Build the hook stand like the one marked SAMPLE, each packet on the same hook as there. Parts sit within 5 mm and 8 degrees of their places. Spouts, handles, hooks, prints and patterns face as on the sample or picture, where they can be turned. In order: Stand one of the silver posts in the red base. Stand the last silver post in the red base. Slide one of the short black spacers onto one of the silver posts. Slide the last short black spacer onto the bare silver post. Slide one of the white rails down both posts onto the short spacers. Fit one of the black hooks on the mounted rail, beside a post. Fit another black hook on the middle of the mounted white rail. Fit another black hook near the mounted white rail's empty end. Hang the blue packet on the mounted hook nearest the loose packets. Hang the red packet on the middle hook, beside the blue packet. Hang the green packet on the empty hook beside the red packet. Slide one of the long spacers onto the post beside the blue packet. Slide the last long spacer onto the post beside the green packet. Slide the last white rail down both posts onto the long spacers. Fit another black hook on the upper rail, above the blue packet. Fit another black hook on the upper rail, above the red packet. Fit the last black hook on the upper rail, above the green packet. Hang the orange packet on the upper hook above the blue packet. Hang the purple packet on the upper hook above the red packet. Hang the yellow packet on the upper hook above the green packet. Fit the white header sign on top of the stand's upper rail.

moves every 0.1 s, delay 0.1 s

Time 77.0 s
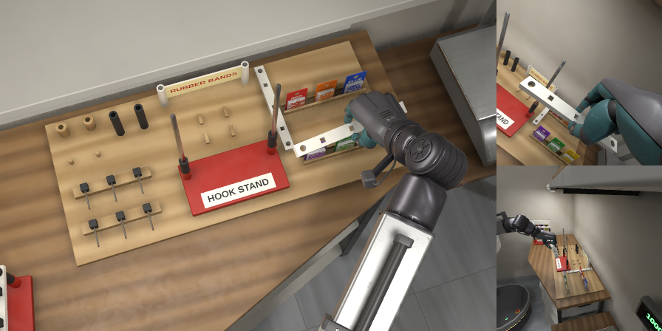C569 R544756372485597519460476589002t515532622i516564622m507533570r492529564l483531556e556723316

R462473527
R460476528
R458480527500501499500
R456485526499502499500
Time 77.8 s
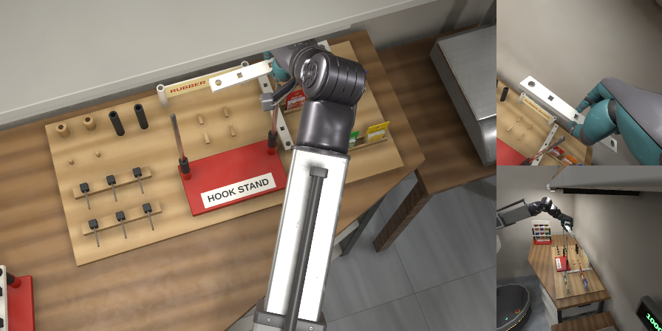C569 R506740393490598516463481591002t515532622i516564622m507533570r492529564l483531556e524706337

R454504494495505495500
R464507485495504496500
R478508482497502498500
R493507484499501499500
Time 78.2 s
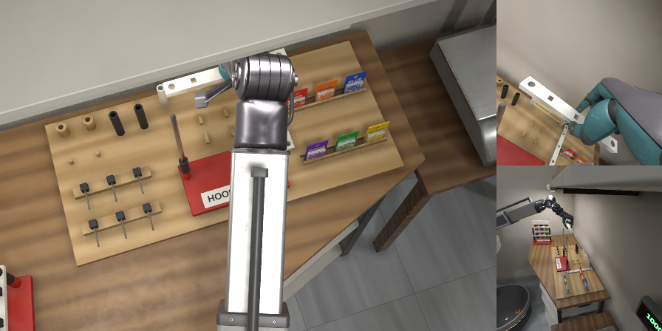C569 R488743389497599510468490594002t515532622i516564622m507533570r492529564l483531556e503705336

R500504489
hold
hold
R500500501499500500500
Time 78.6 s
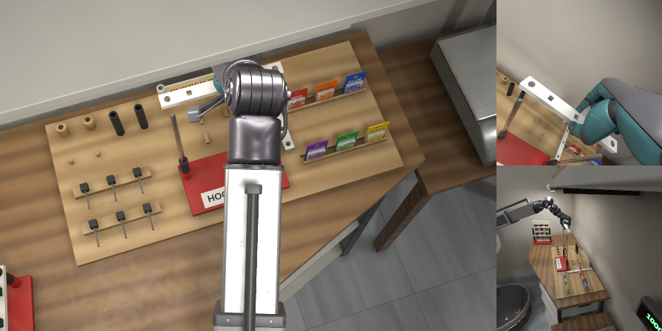C569 R488744385497600510469490594002t515532622i516564622m507533570r492529564l483531556e501706331

hold
hold
hold
hold
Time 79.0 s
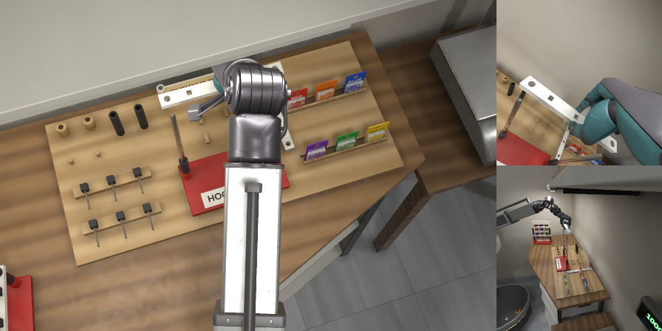C569 R488744385497600509469491595002t515532622i516564622m507533570r492529564l483531556e501706332

R501501500
hold
R500500501t500510496i501492498
hold
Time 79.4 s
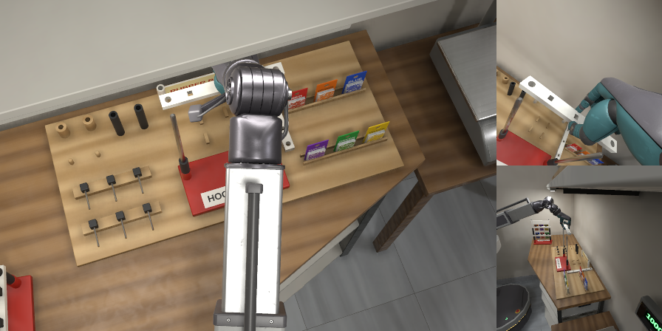C569 R488744385497600509469491595002t515532622i516564622m507533570r492529564l483531556e502706332

hold
hold
R501500499498500499500
R501500497497500499500
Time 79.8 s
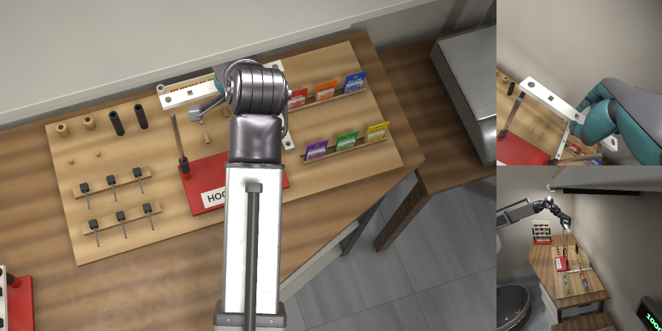C569 R488744385497600508469491595001t515533621i515565622m507533570r492529564l483531556e501706332

R501500496496500499500
R501500496495500498500
R501500496495500498500
R501501497496500499500
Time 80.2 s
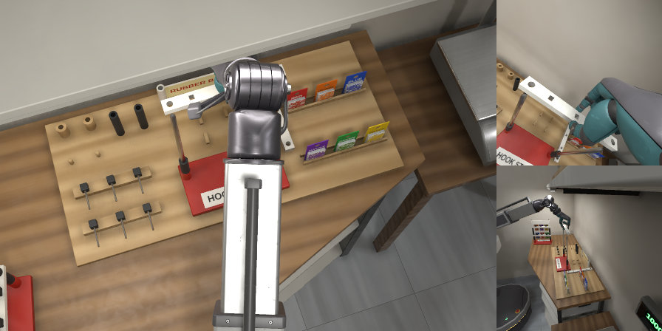C569 R489744382500600502469498595001t515533621i515565622m507533570r492529564l483531556e501705333

R502502497496500499500
R501503498497500499500
R500504499
R500505500
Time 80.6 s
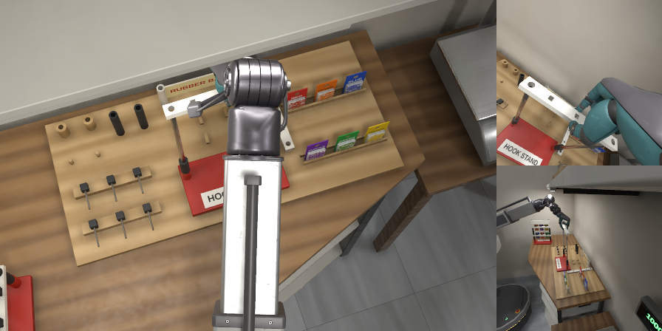C569 R489745381501600497469503595001t515533621i515565622m507533570r492529564l483531556e501704334

R500506501
R500506501
R500505501
R500505501
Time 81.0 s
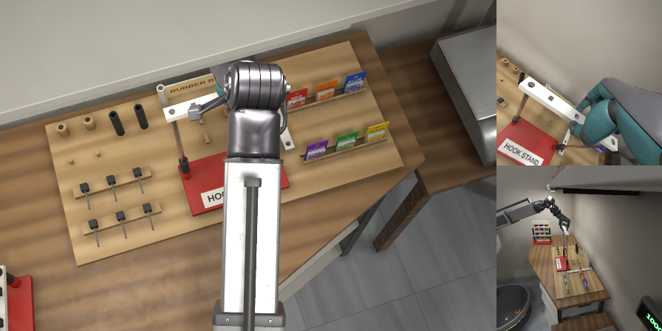C569 R489748381501600497469503595001t515533621i515565622m507533570r492529564l483531556e501706333

R500505500
R500505500
hold
hold
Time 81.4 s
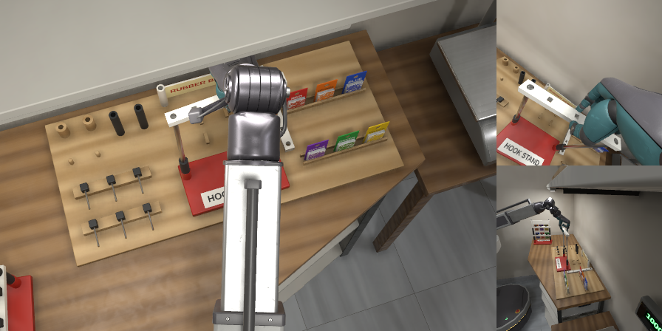C569 R489750381501600497469503595001t514533621i515565622m507533570r492529564l483531556e501708333

hold
R500498501
R500496501
hold
R499498500t502509498i501491499
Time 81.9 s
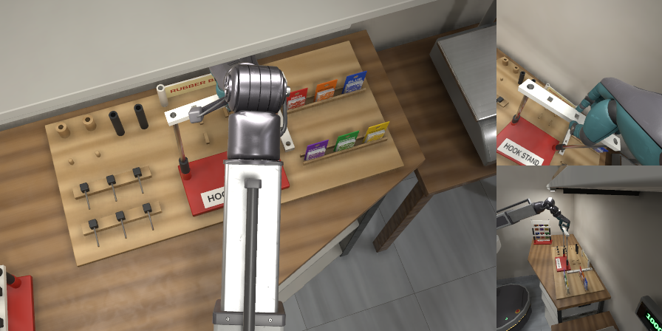C569 R490749381501600497469503595001t514533621i515565622m507533570r492529564l483531556e501707333

hold
hold
hold
hold
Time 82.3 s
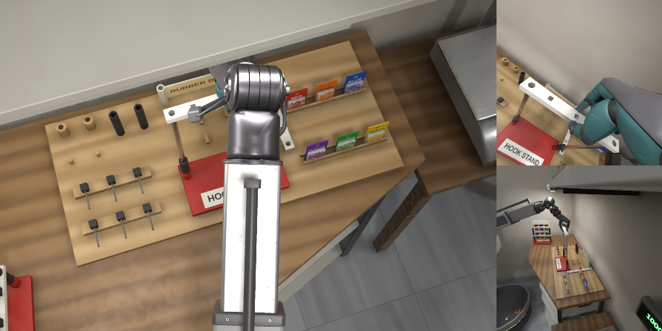C569 R489749381501600497469503595001t515533622i515565623m507533570r492529564l483531556e501707333

hold
R500501500
R501502499501501501500
R501503499502502501500
R500504500
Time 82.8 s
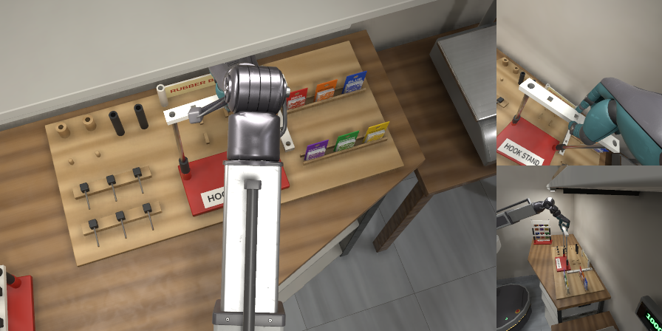C569 R489749380500600498469502595001t515532622i515565623m507533570r492529564l483531556e501708333

R499503500
hold
hold
R500509501
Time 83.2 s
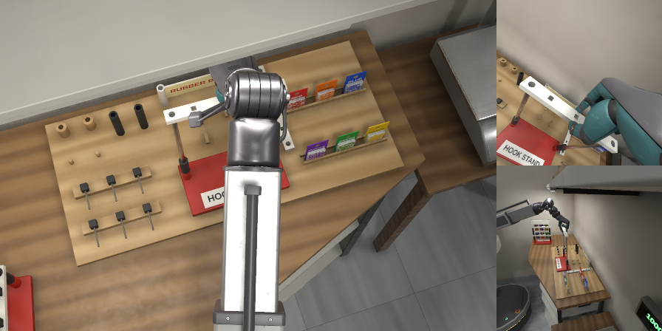C569 R489750380500600499470501596001t515532622i515565623m507533570r492529564l483531556e501709331

R500519501
R500526501
R500529501500499500500
R500532501
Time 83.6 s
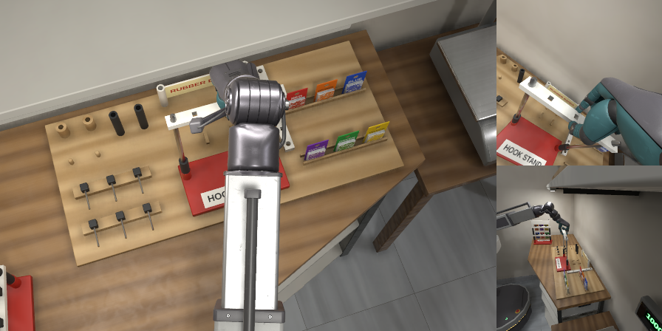C569 R489757380500600499470501595001t515532622i515565623m507533570r492529564l483531556e501715331

R500532501
R500531501
R500531500
R500531500500499500500
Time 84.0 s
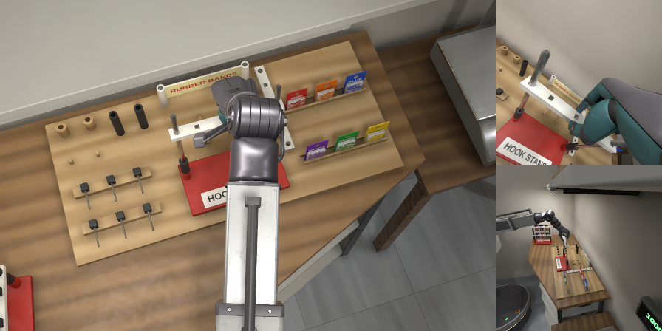C569 R490772381500600499469501595001t515532622i515565623m507533570r492529564l483531556e501727331

R500531501
R499531501
R499531501
R500530501
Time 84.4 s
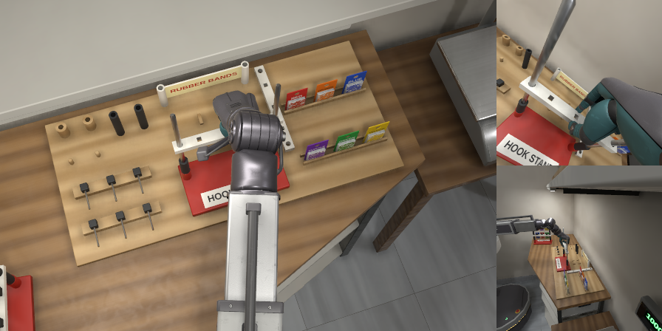C569 R490786381500600499468501595001t515532622i515565623m507533570r492529564l483531556e502739331

R500529501499500501500
R500523500
R500516500500499500500
R500508500
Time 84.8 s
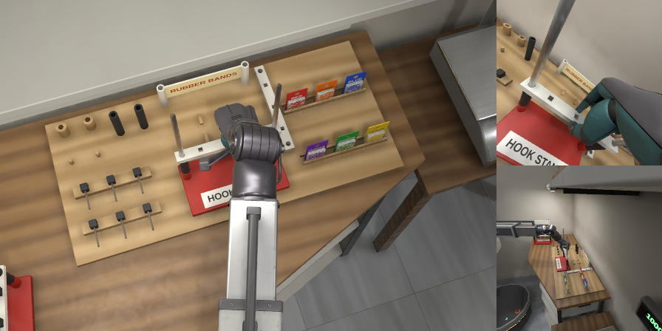C569 R490798381499600498468502595001t515532622i515565623m507533570r492529564l483531556e502749331

hold
R500500501
hold
Rt500508497i501494499
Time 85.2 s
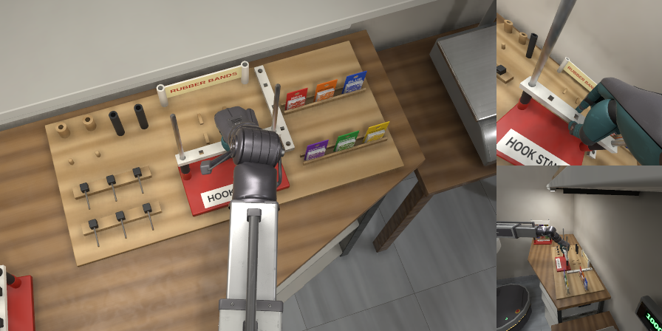C569 R490800381499600498468501595001t515532622i515565623m507533570r492529564l483531556e502751331

Rt500503499i500498500
Rt500499500i500501500r500500499
Rr500500499
Rt500499500i500501500r499500500
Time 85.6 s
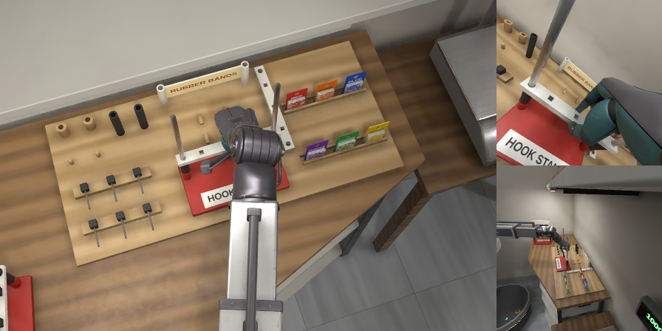C569 R490800381499600498468501595003t515531622i515566623m507533570r493529564l483531556e502751331

Rt500499500i500501500r499500500
Rt500497500i499503500r500500499
Rt500494500i499506500m500500503r500500503l500500502
Ri500505500m500501510r500499505l500499506
Ri500502500m500501507r499501509l500500506
Rm500502510l500501510
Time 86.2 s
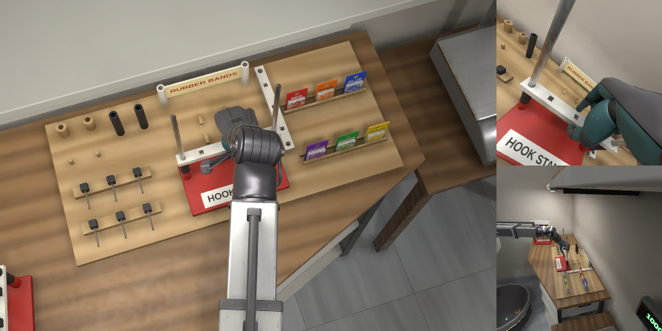C569 R490800381499600498468501595011t515526622i515571623m507533574r492528567l483531558e502751331

Rm499502507r500501505
Rm499502507r500501503l500501505
Rm500501503r500501503
Rm500501503l500501502
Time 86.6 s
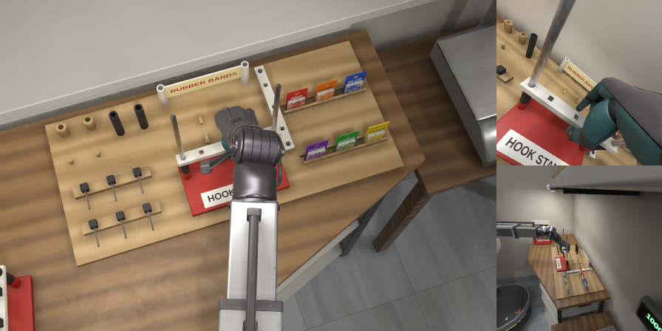C569 R490800381499600498468501595014t515524622i515571623m506535584r492530575l482531567e502751331

Rr499501502l500501502
Rl500501502
Rl500500502
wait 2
R499491500t500501500i500499500
R499483500500501500500t501506499i501495500m500500499r500500498
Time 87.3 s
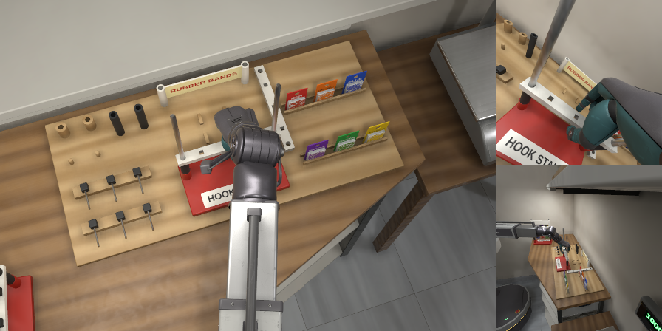C569 R490800381499600498468501595014t515524622i515571623m506536587r491531579l482532570e502751331

R500482500499503500500t500502500i500499500m500501500r500500499
R500485499497505501500t500503499i500497499m500501500
R499489495496510503500t500499500i499500500m500500501
R498492491496514503500
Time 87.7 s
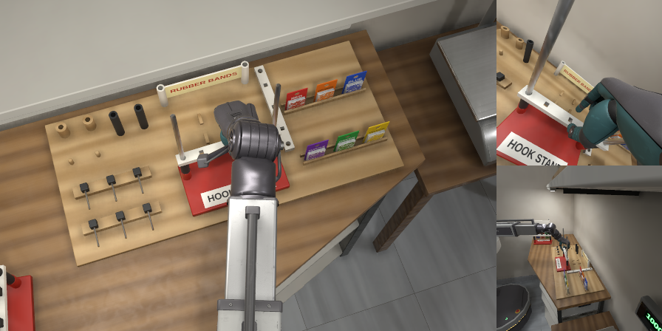C569 R489793380499600497472503596010t515527622i515568623m506537586r491531578l482532570e501744331

R496496486497516503500i500501500
R492499483498517503500
R489502481499518503500
R486504480500518503500
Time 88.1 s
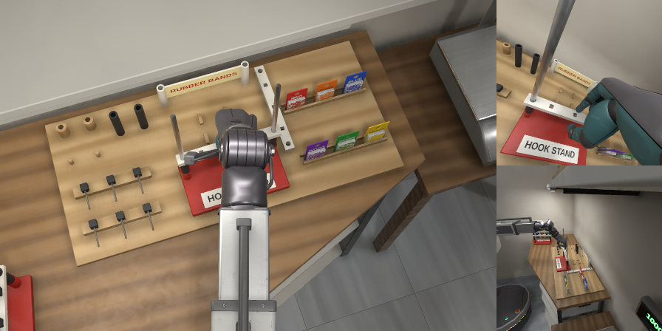C569 R487791374492599493495506600010t515527622i515568623m506536587r491531578l482532570e497742325

R483506480501517503500
R481507480502517503500
R478509480502517503500
R476511480502517503500
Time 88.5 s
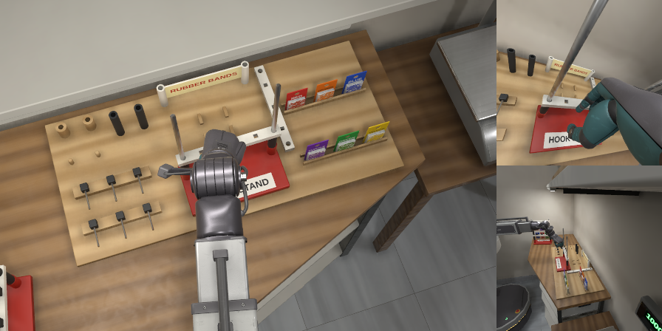C569 R480793365486599498521505598010t515527622i515568623m506536587r491531578l482532570e488745313

R475512481503517504500
R474511482503517504500
R472512483503517503500
R472513484504517503500
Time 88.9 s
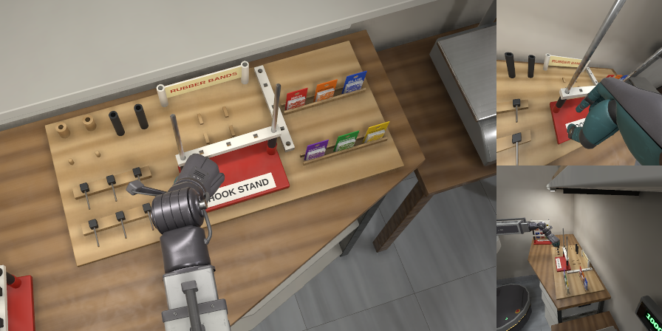C569 R469798356481598507545503589010t515527622i515568623m506536587r491531578l482532570e475750302

R472514485505517504500
R473514486505516504500
R473514487505516504500
R473514488506516505500
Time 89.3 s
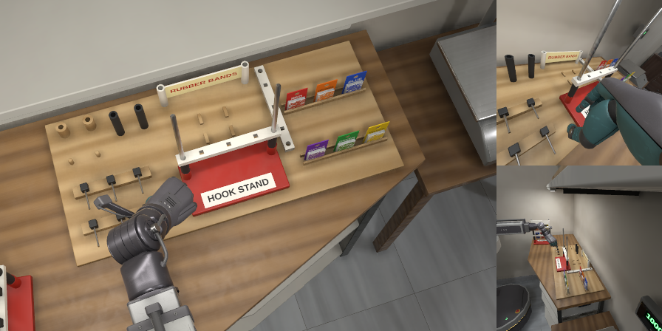C569 R457803350479596519566499575010t515527622i515568623m506536587r491531578l482532570e461757294

R474515490507516505500
R475515491508515505500
R477515492508515506500
R479514494509514506500
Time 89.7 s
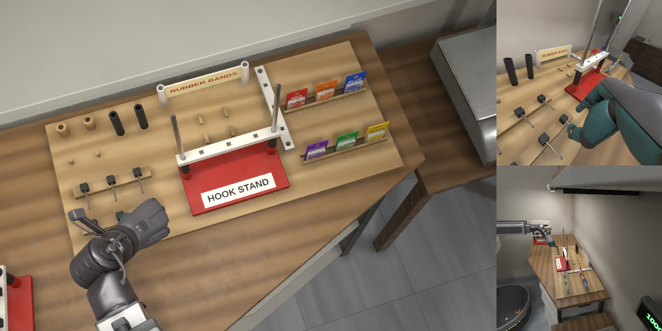C569 R445810345479591535582497557010t515527622i515568623m506536587r491531578l482532570e448764288

R481514495510513506500
R484514497510512506500
R488513499509510506500
R492511501508507505500
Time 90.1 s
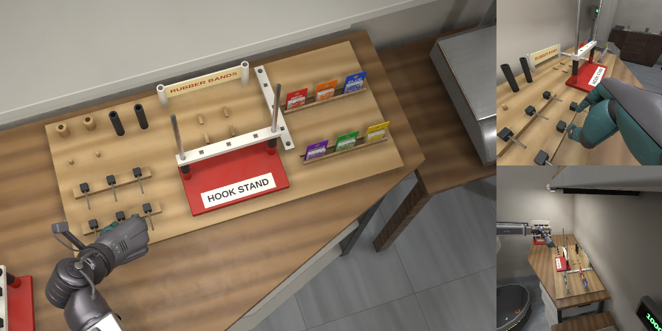C569 R436815343480583552592498539010t515527622i515568623m506536587r491531578l482532570e437772284

R495511505506504504500
R496512509503502502500
R497512511501501501500
R498512510
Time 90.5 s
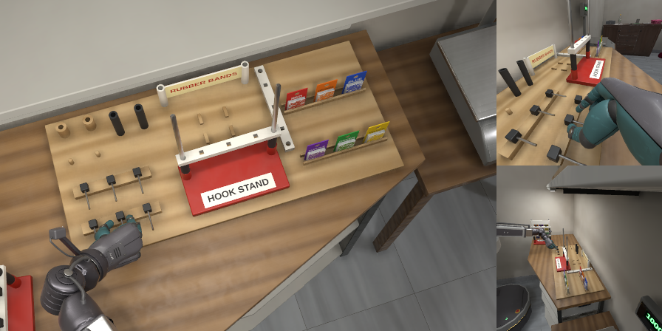C569 R433820345479576561595500532010t515527622i515568623m506536587r491531578l482532570e434779284

R499507506
hold
hold
Rt499501500i500497500
R501500502t500505500i501494499
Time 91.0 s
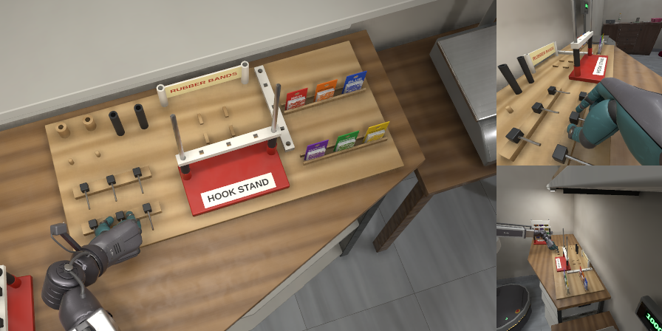C569 R432823347479576561595500532010t515527622i515568623m506536587r491531578l482532570e433782286

hold
R500500501
Rt500504500i500501500
Rt500504500i500502500
